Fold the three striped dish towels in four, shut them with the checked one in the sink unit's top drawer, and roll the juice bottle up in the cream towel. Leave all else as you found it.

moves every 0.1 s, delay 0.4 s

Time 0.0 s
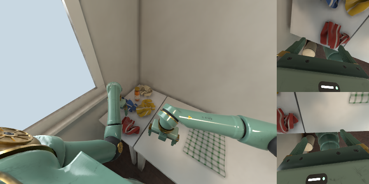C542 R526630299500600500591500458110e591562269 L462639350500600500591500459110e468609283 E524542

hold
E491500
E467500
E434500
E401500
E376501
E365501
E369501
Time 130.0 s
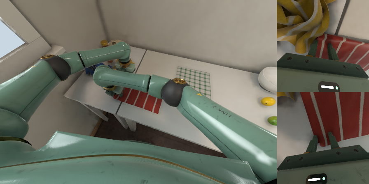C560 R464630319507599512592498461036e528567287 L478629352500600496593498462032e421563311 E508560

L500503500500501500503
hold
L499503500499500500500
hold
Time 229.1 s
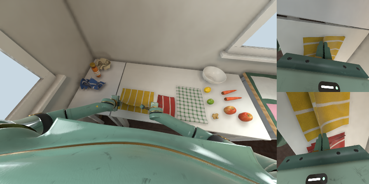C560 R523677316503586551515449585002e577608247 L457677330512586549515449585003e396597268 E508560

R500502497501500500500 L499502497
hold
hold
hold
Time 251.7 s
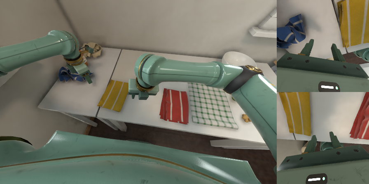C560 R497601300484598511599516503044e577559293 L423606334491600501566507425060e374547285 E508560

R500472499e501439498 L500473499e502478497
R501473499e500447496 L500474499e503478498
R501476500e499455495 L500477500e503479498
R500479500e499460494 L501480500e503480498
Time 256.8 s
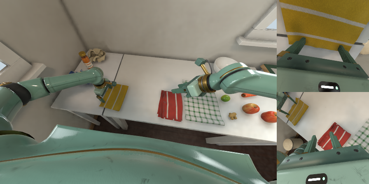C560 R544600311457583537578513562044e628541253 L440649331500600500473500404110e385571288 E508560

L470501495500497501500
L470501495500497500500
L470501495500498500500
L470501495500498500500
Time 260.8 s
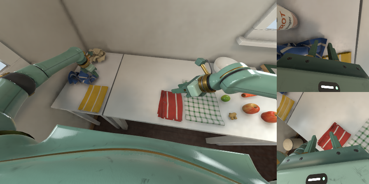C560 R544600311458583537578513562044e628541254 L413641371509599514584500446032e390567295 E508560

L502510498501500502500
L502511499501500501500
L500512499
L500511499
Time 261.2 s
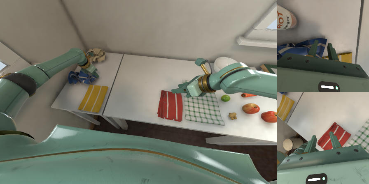C560 R544600311457583537578513562044e628541253 L413643370508599515584501446032e391568295 E508560

L500511499
L500507500
hold
R500500500
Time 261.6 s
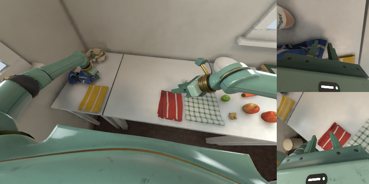C560 R544600311457583537578513562044e628541253 L414647370506599516584503446032e392570295 E508560

hold
L500501500500500500496
L499501500
L499500500500500500492
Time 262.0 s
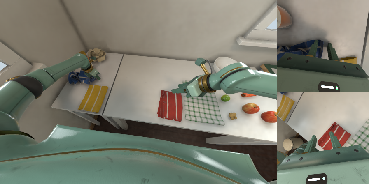C560 R544600311457583537578513562044e628541254 L414650370506599516584503446032e393572295 E508560

L498500501
L498500501500500500493
L498500501
L498500501500500500494
L497500501500500500494
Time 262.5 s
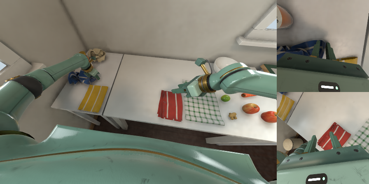C560 R544600311457583537578513562044e628541253 L414650370506599516584504446020e393572295 E508560

L496500502500500500495
hold
hold
hold
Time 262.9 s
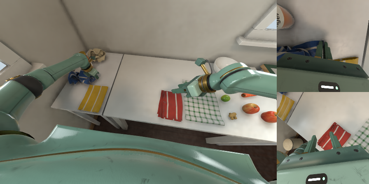C560 R544600311457583537578513562044e628541253 L413650371506599516584504446005e394571296 E508560

L500499500
hold
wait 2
L501486498500500499500e492490499
L501472497
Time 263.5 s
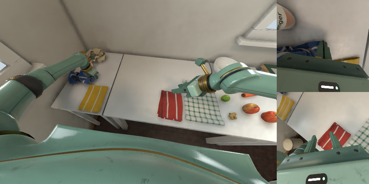C560 R544600311457583537578513562044e628541253 L412650371506599516584504446002e394571296 E508560

L501466497499500499500
L501467497
L502467498499500499500
L502467497
L501466497499500499500
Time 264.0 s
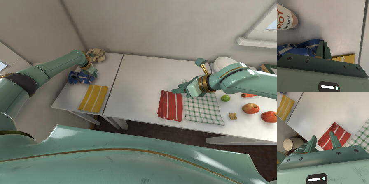C560 R544600311457583537578513562044e628541253 L412643371506598516584503446002e391568295 E508560

L501467497
L503466497499500499500
L505465497499500499500
L507463497499498498500
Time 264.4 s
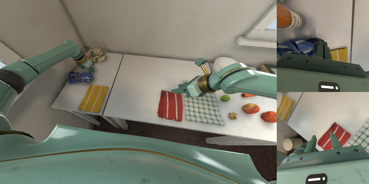C560 R544600311457583537578513562044e628541253 L413630370507598516584502446002e386562294 E508560

L510462497499496498500
L512460497499495498500
L514460497499495498500
L515459498500495498500
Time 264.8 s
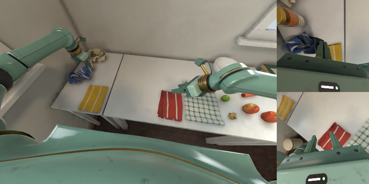C560 R544600311457583537578513562044e628541253 L414614369509599515584501446002e382556293 E508560

L515459498500495497500
L515460497499495497500
L516461496499495498500
L517463497499494498500
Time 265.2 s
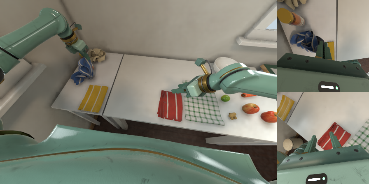C560 R544600311457583537578513562044e628541253 L420597367510598515588498453002e381550295 E508560

L518464497499492496500
L519465496499491496500
L520466496499492496500
L520466496499492496500
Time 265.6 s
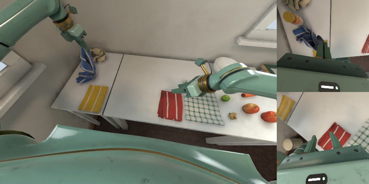C560 R544600311458583537578513562044e628541253 L425582366512598515591495459002e382543297 E508560

L520466496500492496500
L520466496500492496500
L518469496499492496500
L512480497
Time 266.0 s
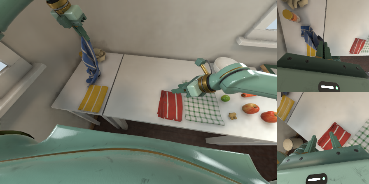C560 R544600311458583537578513562044e628541253 L434565365516597516595489472002e385536300 E508560

L504493499500498499500
L500499500
hold
hold
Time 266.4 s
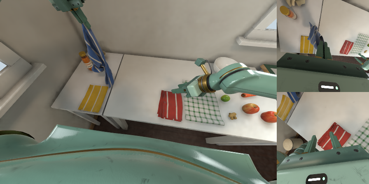C560 R544600311458583537578513562044e628541253 L443552363520596517597483483002e389529303 E508560

hold
hold
R500496499e500498499 L500495499e500493498
R500489499e499496497 L500488499e500484497
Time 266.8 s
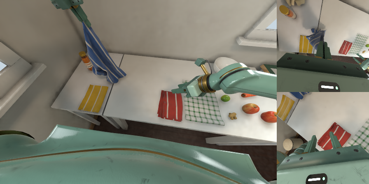C560 R544600311458583537578513562044e628541253 L443551363520596518597483484002e389528303 E508560

R500482499e499491495 L500481498e501477496
R500477499e498487495 L500476498e501474495
R500473499e498484495 L500473499e503472496
R499474499e498483495 L500473500e503473496
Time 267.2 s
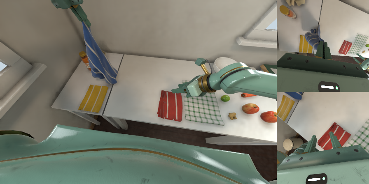C560 R544599311458583537578513562044e628542253 L443550363520596518597483484002e389527303 E508560

R500477499e498482496 L500476500e502474496
R500478500e498482496 L499478500e501476496
R500477500e498482497 L500477500e502476497
R499480499e498483497 L500480499e502478497
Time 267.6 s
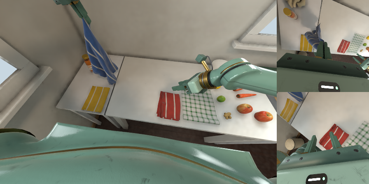C560 R544598314458583537578512562044e628546254 L443549366520596518597483483002e390525304 E508560

R500478500e498482497 L500479499e502477497
R500478500e498482497 L500478500e502477497
R500477499e498482497 L500477500e502476498
R500478499e498483497 L500478500e502476498
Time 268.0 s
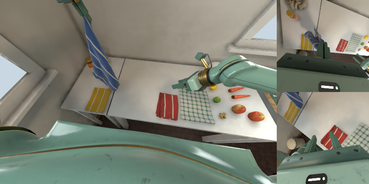C560 R545598317458583537578512562044e628547255 L444549369520596518597483483002e392524306 E508560

R500482500e498485497 L500482500e501479498
R500488500e498489497 L500488500e500484498
Re499496498
hold
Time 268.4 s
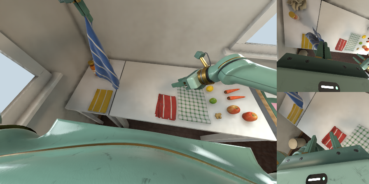C560 R545598319458583537578512562044e627550256 L444549371520596517597483483002e393524307 E508560

hold
hold
hold
hold
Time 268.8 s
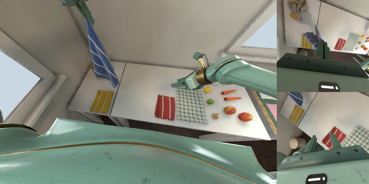C560 R545601321458583537578513562044e627551257 L444552372520596517597483483002e394523308 E508560

hold
hold
hold
hold
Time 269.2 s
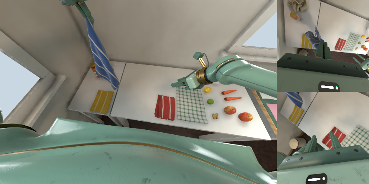C560 R545600320458583537578512562044e627551256 L444551372520596518597483483002e394523307 E508560

hold
hold
hold
hold
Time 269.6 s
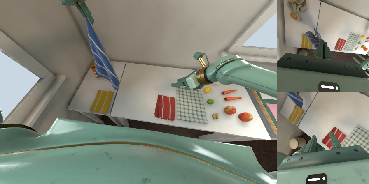C560 R545600320458583537578512562044e627551256 L444551372520596518597483483002e394523307 E508560

hold
hold
hold
hold
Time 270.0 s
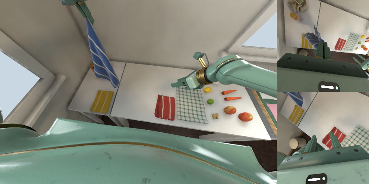C560 R545600320458583537578512562044e627551256 L444551372520596518597483483002e394523307 E508560

hold
hold
hold
hold
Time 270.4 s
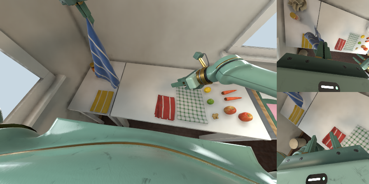C560 R545600320458583537578512562044e627551256 L444551372520596518597483483002e394523307 E508560

hold
hold
hold
hold
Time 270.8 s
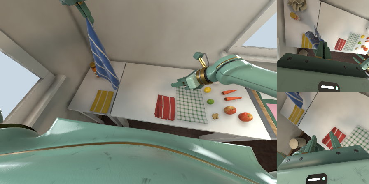C560 R545600320458583537578512562044e627551256 L444551372520596518597483483002e394523307 E508560

hold
hold
hold
hold
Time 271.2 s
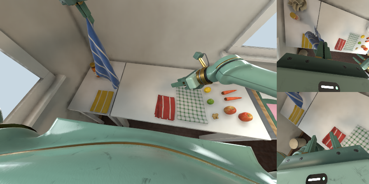C560 R545600320458583537578512562044e627551256 L444551372520596518597483483002e394523307 E508560

hold
hold
hold
hold
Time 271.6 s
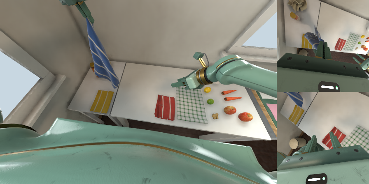C560 R545600320458583537578512562044e627551256 L444551372520596518597483483002e394523307 E508560

hold
hold
hold
hold
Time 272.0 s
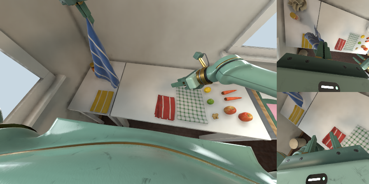C560 R545600320458583537578512562044e627551256 L444551372520596518597483483002e394523307 E508560

hold
hold
hold
hold
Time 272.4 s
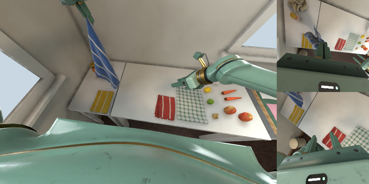C560 R545600320458583537578512562044e627551256 L444551372520596518597483483002e394523307 E508560

hold
hold
hold
hold
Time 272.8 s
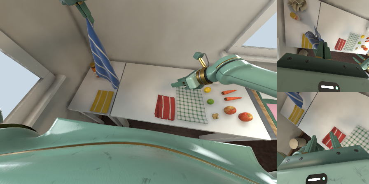C560 R545600320458583537578512562044e627551256 L444551372520596518597483483002e394523307 E508560

hold
hold
hold
hold
hold
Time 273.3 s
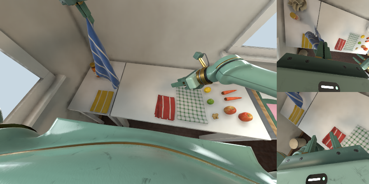C560 R545600320458583537578512562044e627551256 L444551372520596518597483483002e394523307 E508560

hold
hold
hold
hold
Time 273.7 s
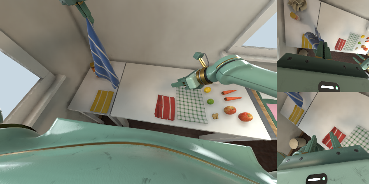C560 R545600320458583537578512562044e627551256 L444551372520596518597483483002e394523307 E508560

hold
R498501499501500501500 L504500498501505501500
R496502499502500501500 L508500496502511502500
R496503499503500501500 L510499495503513502500
R495503499503500502500 L511499494503513502500
R495503500503501502500 L510499494502513502500
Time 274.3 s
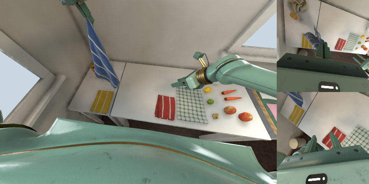C560 R545600320458583537578512562044e627551256 L444551372520596518597483483002e394523307 E508560

R496503500503501501500 L510499495502513502500
R496502499503500501500 L510500495503513501500
R495502499504500501500 L510500495503513501500
R495503499504501501500 L509499495503513502500
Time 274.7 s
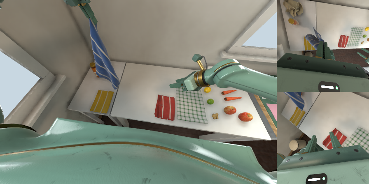C560 R543601320456580540578512562044e626553256 L449551370520596518592487464002e394524308 E508560

R495503499503501502500 L510499495502513502500
R496503499503500502500 L510500495502513502500
R496502500503500501500 L510500495503513502500
R496502499503500501500 L510499494503513502500
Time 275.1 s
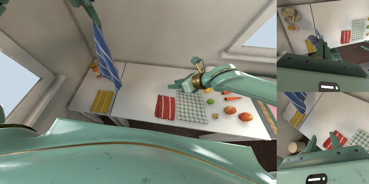C560 R541603320455577545578510562044e626555255 L453551368521596518584491446002e395525309 E508560

R495503499503500501500 L510499494502512502500
R496503499503501502500 L510499495502513502500
R496503499503501502500 L510500495503513502500
R496502500504500501500 L510500495503513502500
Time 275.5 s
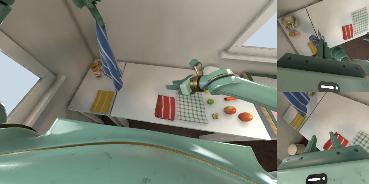C560 R539604320453574548578509562044e626557254 L457551366521596517572496431002e397526310 E508560

R495502499504500501500 L509499495503513502500
R495502499503501501500 L509499495503513502500
R496503499503501501500 L510500495503513501500
R496503500503500502500 L511500495502513502500
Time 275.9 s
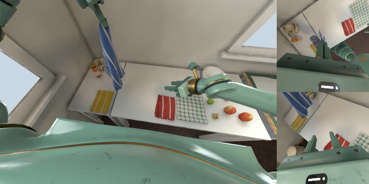C560 R537605320452571552578508562044e625560253 L462551364522596517558501418002e399526311 E508560

R495503499503500502500 L510499495502512502500
R495502499503500501500 L509499495503512502500
R495502499503501501500 L509500494503513502500
R495503499503501502500 L510499494503513502500
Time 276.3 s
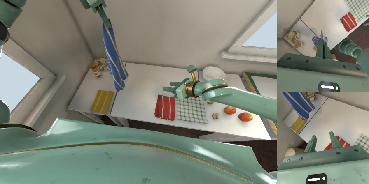C560 R536606320452568555579506561044e625562253 L465551362522596517543506410002e401527312 E508560

R496503499503500502500 L510499495502513502500
R496502499504500501500 L510500495502513502500
R496502500504501501500 L510500495503513502500
R495503499503501501500 L510500495503513502500
